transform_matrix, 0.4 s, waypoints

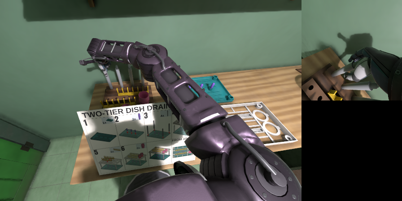R 700 -23 168, 0 0 -100, 100 -5 0, 32, tips 13 17 104, 20 62 106, 5 62 106, -8 34 55, -18 33 50. Base. Camera 120 -34 563, 56 -27 -78, -43 -90 0
matrix: 0.054 0.999 -0.001 0.700 0.999 -0.054 -0.003 -0.023 -0.003 -0.001 -1.000 0.168; gripper: 0.032; thumb: 0.013 0.017 0.104; index: 0.020 0.062 0.106; middle: 0.005 0.062 0.106; ring: -0.008 0.034 0.055; little: -0.018 0.033 0.050
base: 0.000 0.000 0.000

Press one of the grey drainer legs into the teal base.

matrix: 0.055 0.998 0.002 0.701 0.998 -0.055 0.005 -0.023 0.005 0.001 -1.000 0.147; gripper: 0.018; thumb: 0.013 0.024 0.104; index: 0.020 0.054 0.105; middle: 0.005 0.052 0.105; little: -0.018 0.033 0.049
